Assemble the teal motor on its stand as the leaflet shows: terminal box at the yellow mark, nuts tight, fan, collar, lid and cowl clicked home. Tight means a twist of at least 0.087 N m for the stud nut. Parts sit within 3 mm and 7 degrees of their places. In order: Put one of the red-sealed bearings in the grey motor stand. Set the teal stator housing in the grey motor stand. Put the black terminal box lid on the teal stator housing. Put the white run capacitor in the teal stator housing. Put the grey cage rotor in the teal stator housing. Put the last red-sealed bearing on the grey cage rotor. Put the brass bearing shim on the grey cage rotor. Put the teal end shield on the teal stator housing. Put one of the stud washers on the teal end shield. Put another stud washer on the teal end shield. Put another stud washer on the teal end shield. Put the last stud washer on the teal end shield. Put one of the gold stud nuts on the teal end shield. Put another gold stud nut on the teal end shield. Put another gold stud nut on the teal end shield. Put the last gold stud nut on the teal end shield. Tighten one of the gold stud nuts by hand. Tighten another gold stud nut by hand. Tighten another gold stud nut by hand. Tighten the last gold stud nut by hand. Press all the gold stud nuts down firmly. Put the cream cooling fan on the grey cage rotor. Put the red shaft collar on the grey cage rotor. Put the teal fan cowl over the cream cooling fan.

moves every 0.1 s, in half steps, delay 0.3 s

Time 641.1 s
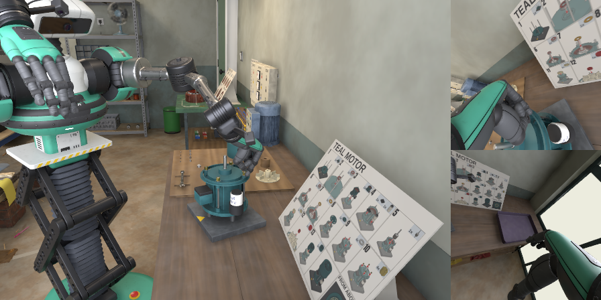C520 R419527389499600501580501440096t515488623i521606624m504606625r487607622l472604602e327517381 L514589451490598516417500444000t521456580i517452624m506456574r490460567l478461560e464527506

hold
L480500525i498497501
hold
hold
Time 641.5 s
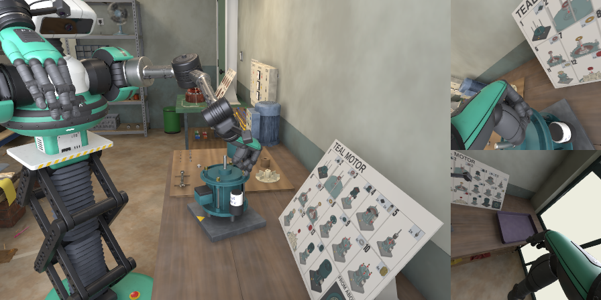C520 R420528388499600501580502440096t515488623i521606624m504606625r487607622l472604602e327517381 L514589452492599514417501445000t521456580i519454624m506456574r490460567l478461560e466524512

hold
Li497498501
hold
Li497497501
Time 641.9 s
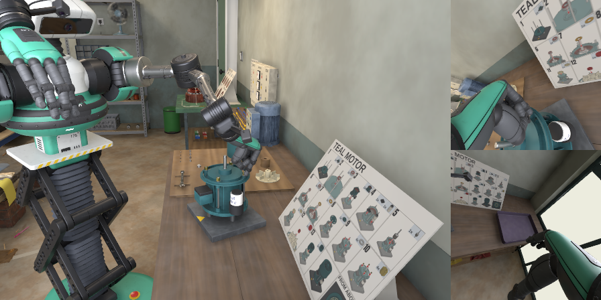C520 R420528388499600501580502440096t515488623i521606624m504606625r487607622l472604602e327517381 L513589452492599513417501445000t521456580i518453624m506456574r490460567l478461560e466524512

hold
Li497496501
Li497496501
hold
